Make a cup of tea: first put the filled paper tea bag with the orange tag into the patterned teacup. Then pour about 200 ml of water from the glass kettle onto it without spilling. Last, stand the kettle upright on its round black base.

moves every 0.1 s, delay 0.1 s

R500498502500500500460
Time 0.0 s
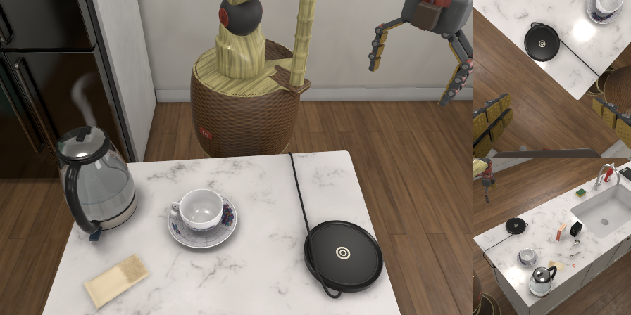C545 R580601401500600501427499569132e525521490

R498502502
R495507502
R489516502500499500500
R483525502499498500500
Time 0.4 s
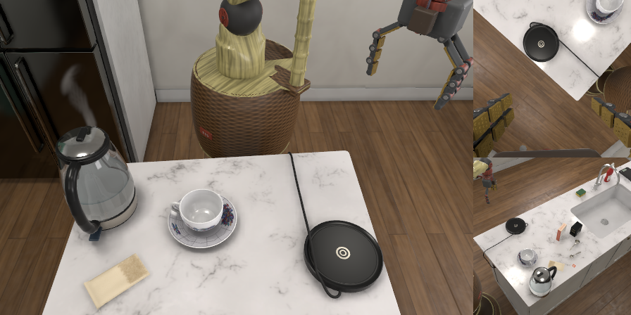C545 R578604401500600501427499569126e524521490

R476535502499498500500
R472542502500498500500
R470545501500497500500
R468546501500497500500
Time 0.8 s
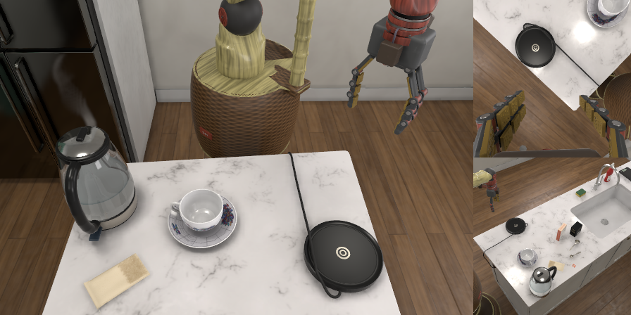C545 R568620401500600501425499566092e521521490

R468545502499497500500
R469544502499497500500
R470545502499497501500
R471547501499497501500
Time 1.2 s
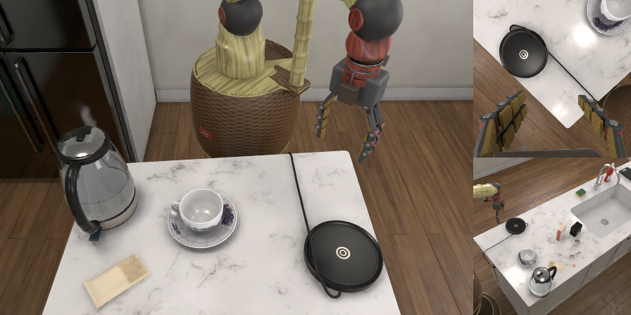C545 R557637400501600501422500563092e518523488

R473548501
R476548501499498500500
R480546502499497500500
R485542503
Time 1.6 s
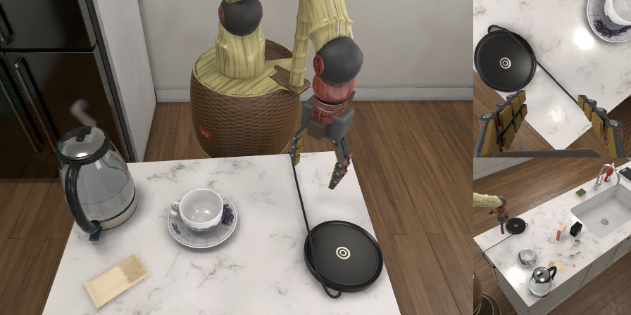C545 R544661400500600500420500560092e517527481

R490532502500498500500
R495521501
R498510501
R500503502499500501500
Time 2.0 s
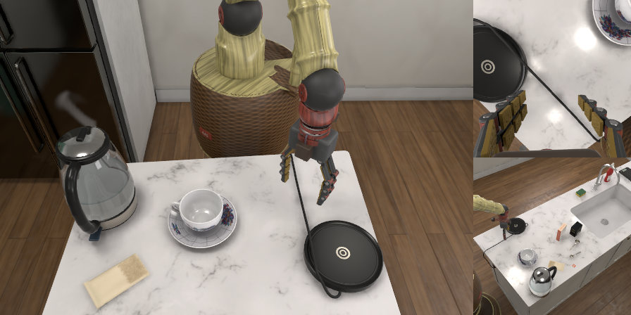C545 R540674400501600501419500558092e518532474

hold
hold
hold
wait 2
R500496502
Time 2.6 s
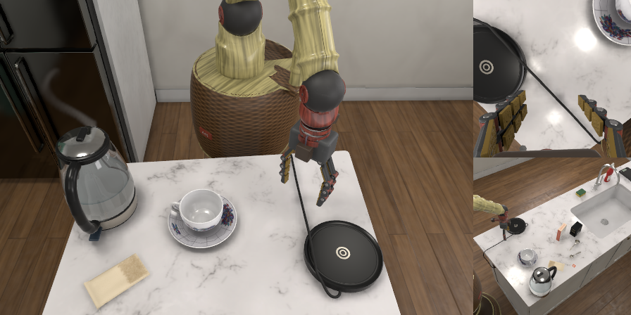C545 R540674400500600500419500558092e518532473

hold
hold
hold
hold
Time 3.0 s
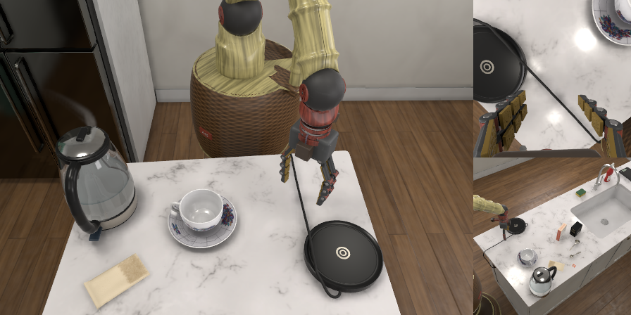C545 R540673400500600500419500558092e518532474

R500504502
R500511502
R499522501
R499529500
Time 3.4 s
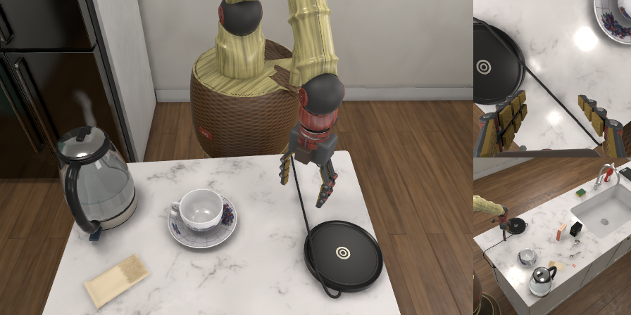C545 R540676400500600500419500558092e518533472

R497531500500499500500
R495526498499497500500
R490518495499495500500
R486510492499494500500
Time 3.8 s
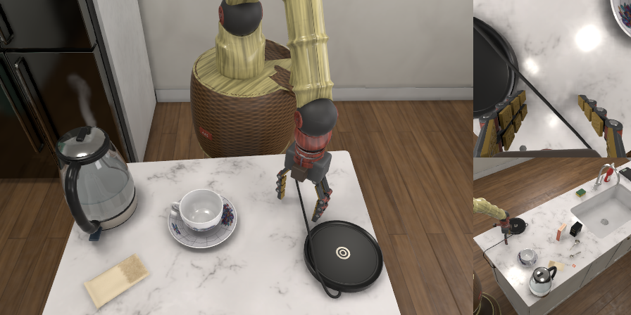C545 R539690399500600500417500556092e520539465

R482504487500492500500
R481500483500490500500
R482498481500489500500
R483498480499489500500
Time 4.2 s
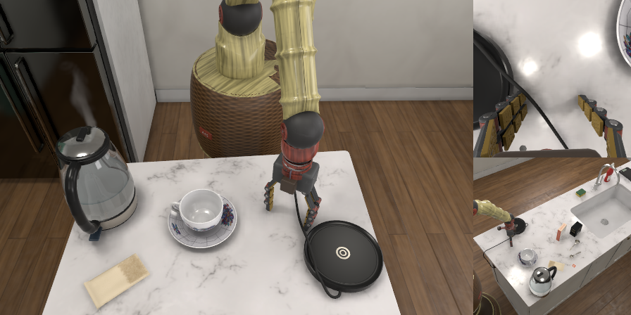C545 R532692393500600501410500544092e517543460

R485499478499490500500
R487499477499490500500
R489498475499490501500
R490498475499490501500
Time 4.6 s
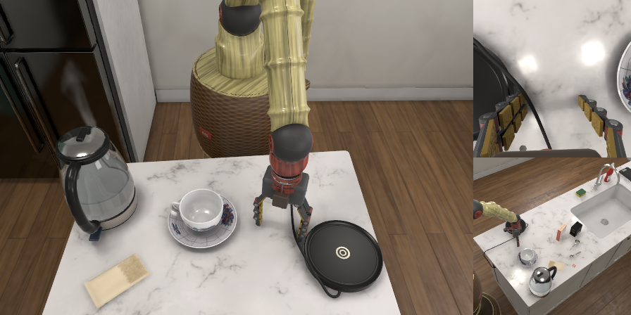C545 R526692383501600501405500530092e514546455

R492498476500490500500
R493498477499491500500
R495497482499493500500
R498497489499496500500
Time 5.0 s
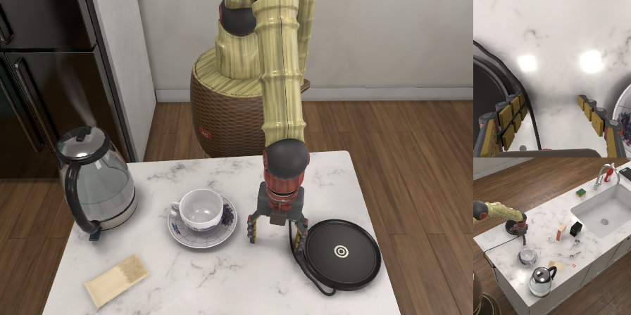C545 R523692373500600501401500515092e512550449

R499498496499498500500
hold
hold
hold
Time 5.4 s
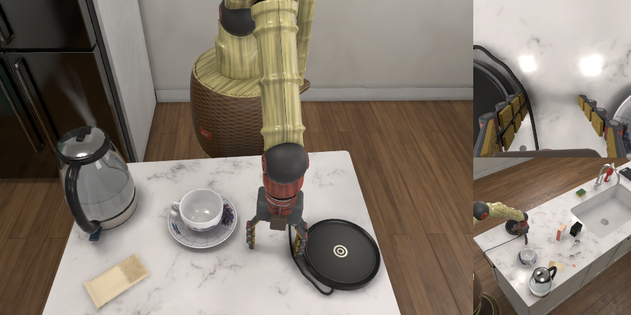C545 R523692370500600500401500512092e512552448

R500496501
R500492501
R500484501
R499476500500502500500
R495468495500504500500
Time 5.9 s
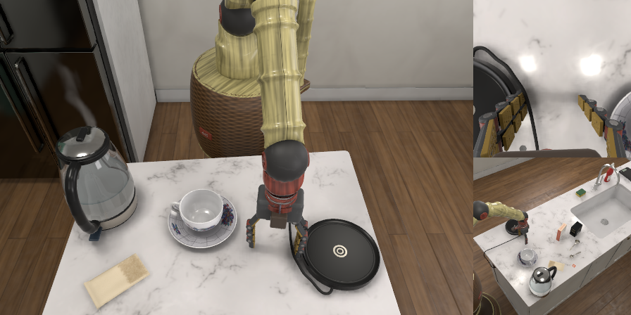C545 R522691370500600500401500512092e512550449

R489463489500506500500
R480463482500508500500
R470466478500511500500
R460471477499512500500
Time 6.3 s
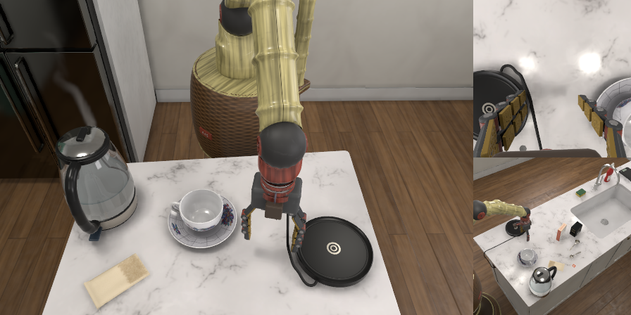C545 R520678367500600500402500517092e509546451

R454479482500513500500
R450484485500513500500
R448487486500513501500
R446491488500512501500
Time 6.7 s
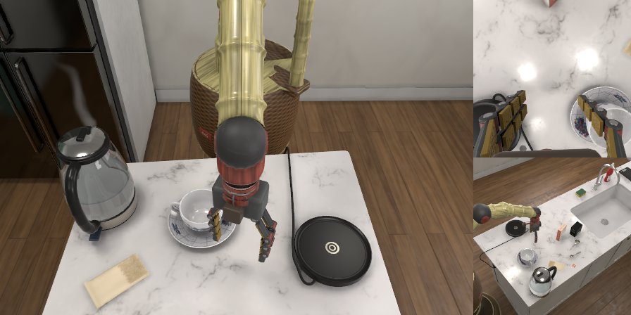C545 R500668357501600500407501536092e500547449

R446494490500512501500
R445495492499512500500
R445496493499513501500
R444499496500513501500
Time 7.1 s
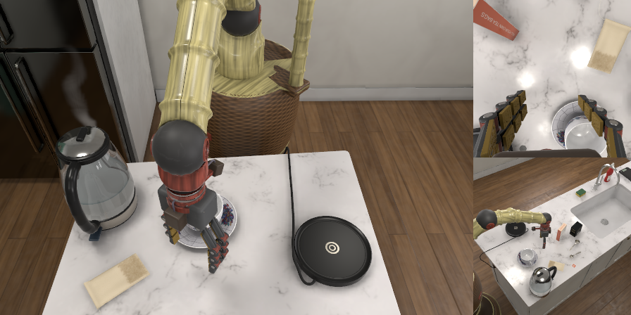C545 R477665351501600500415500552092e490550446

R445502497500512501500
R445505500499512500500
R446507503499512501500
R452508506500511501500
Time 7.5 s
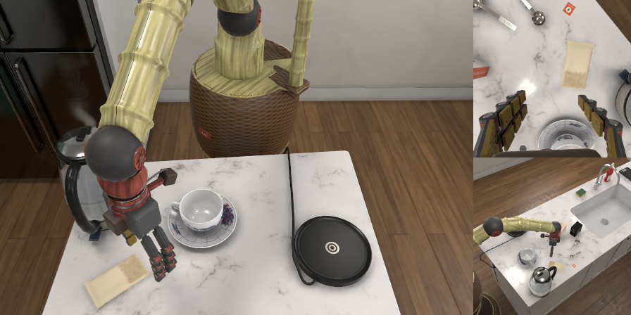C545 R454667348501600500426500567092e479556443

R460508507500509501500
R472507507499507501500
R483504505499504501500
R493501504
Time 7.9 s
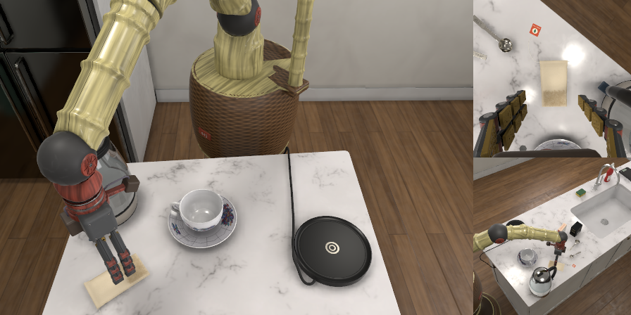C545 R436671350500600500436500577092e470560442

hold
R501498502500500500500
hold
R500499502
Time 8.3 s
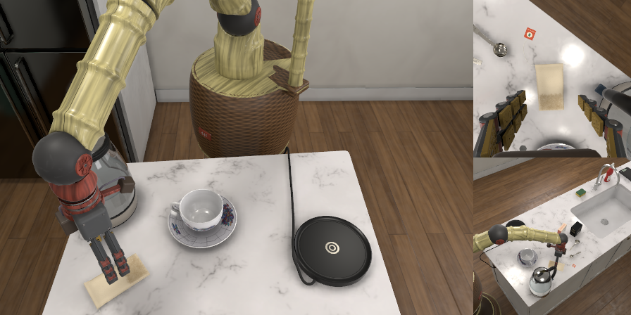C545 R435672351500600500437500578092e469561442

R500504502
R500510502
R501520501
R502528500
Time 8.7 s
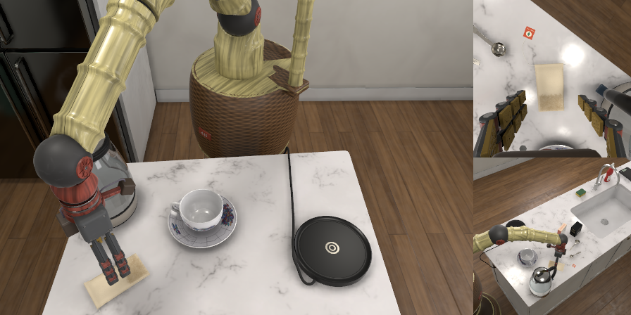C545 R434673351500600500437500578092e469562442

R502531501
R501528501
R501522502
R501517502
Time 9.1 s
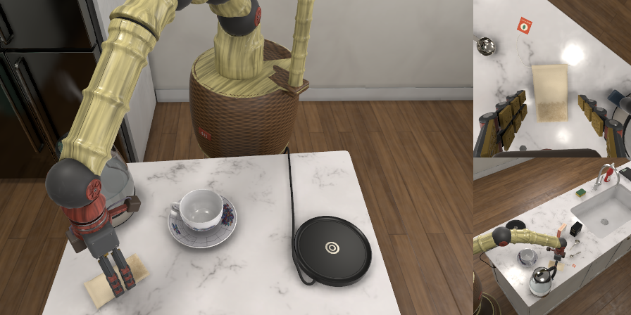C545 R435687350500600500437500578092e468568438

R500510501
R500506502
R500501501
hold
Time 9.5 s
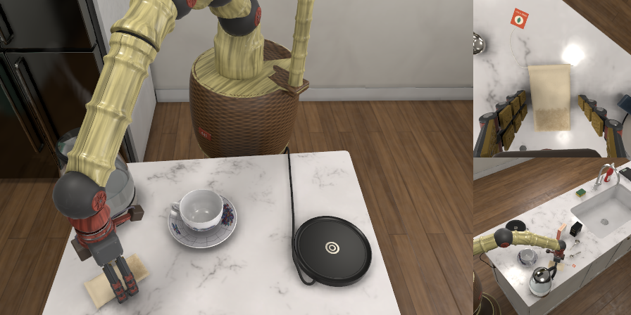C545 R435693350500600500437500578092e468571437

R500498501500500500460
R500498502500500500460
R500498502499500500460
hold
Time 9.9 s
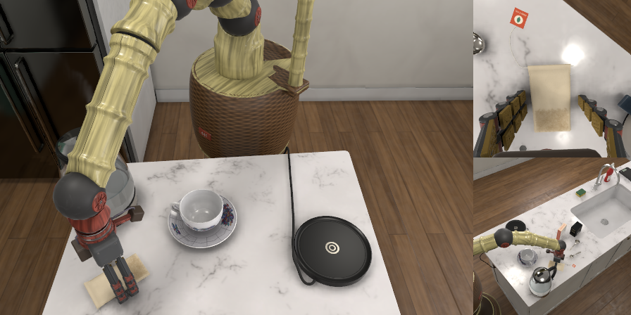C545 R435693350500600501437500578092e468571437

hold
R501500501500500500460
R501501500500500500460
R500502502500500500460
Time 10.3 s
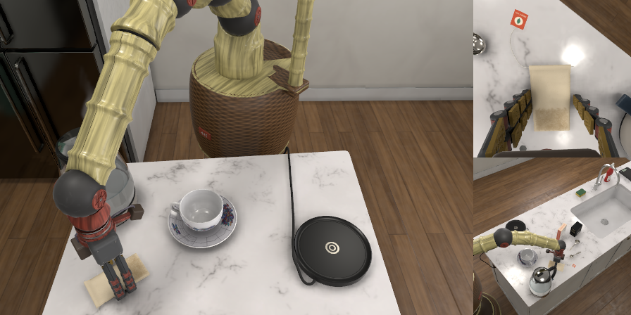C545 R435692350500600500437500578072e468571437

R500503503500500500490
R500504503500499500490
R500504503500499500490
R500504503500500500490
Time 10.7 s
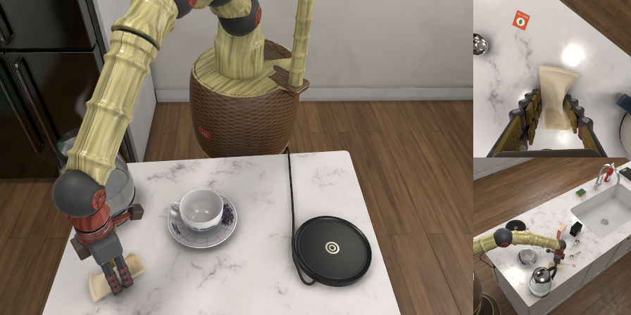C545 R435691350500600500437500577037e468571437

R500504503500500500490
R500504502500500500490
R501504502500500500490
R501504502499500500490
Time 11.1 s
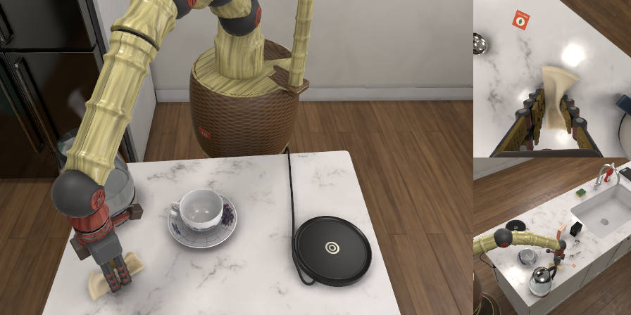C545 R435691350500600500436500577026e467571437

R501503502499500500490
R501503503500500500490
R501503502500500500490
R501503502500500500491
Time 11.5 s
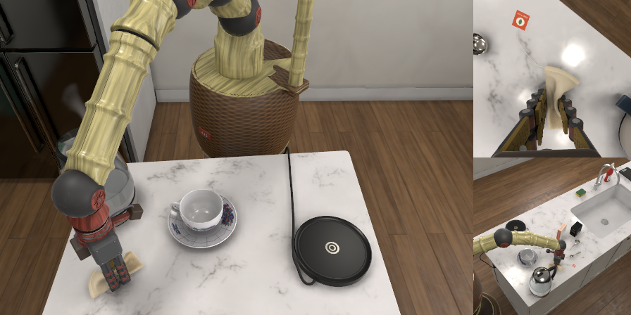C545 R435692350500600500436500577019e467571437

R500502503500500500494
R500502503499500500494
hold
R500501503500500500495
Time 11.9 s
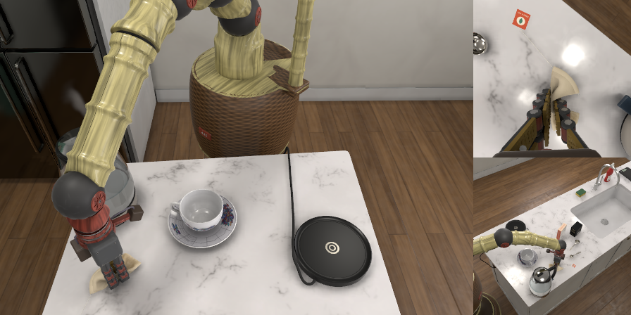C545 R435692350500600500436500577004e467571437

hold
hold
hold
hold
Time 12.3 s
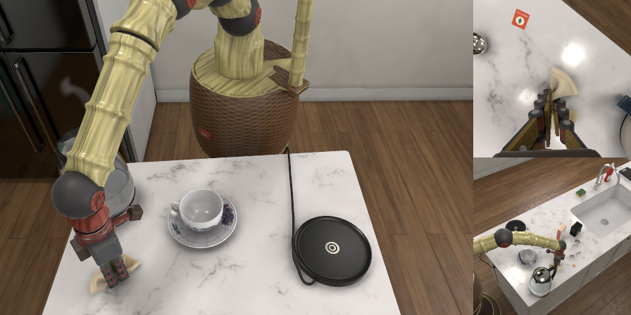C545 R435692350500600500436500577002e467571437

hold
hold
R502496503499500501500
R503490504498500502500
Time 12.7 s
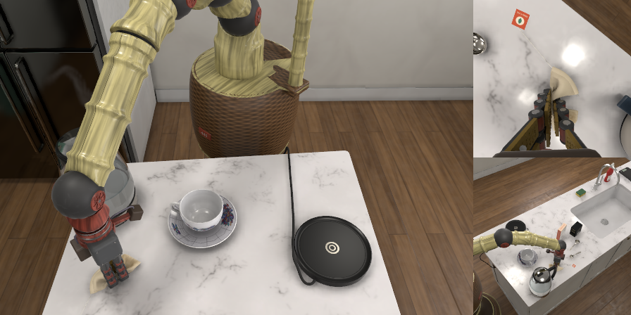C545 R435692350500600500436500577002e467571437

R507479507497500504500
R511470511496500505500
R518466517495500506500
R523467522495500507500
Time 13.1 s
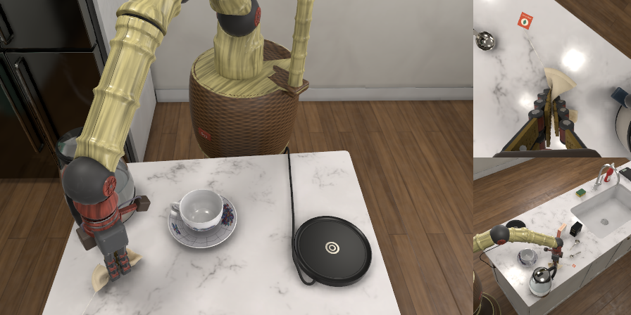C545 R437687352496600497436500577002e471562442

R528471525495500507500
R531476527495500507500
R533481529495500507500
R534484530495500507500
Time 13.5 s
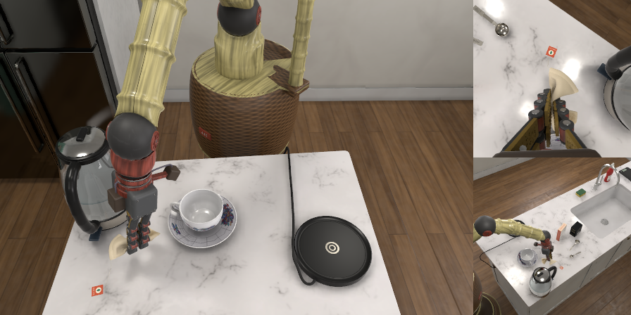C545 R449674362485598487436500577002e482545455

R534485530495501507500
R535485530494500507500
R535485530494500507500e523482528
R534485531495500506500e521485527
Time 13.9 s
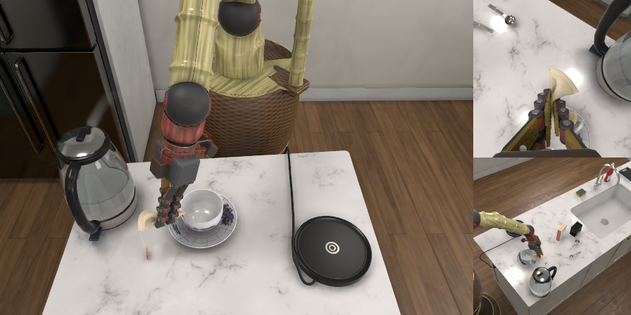C545 R463668374474594479436500577002e493535469

R530485527496500506500e518488524
R525487523496501505500
R518489516497501503500
R511492511498500502500
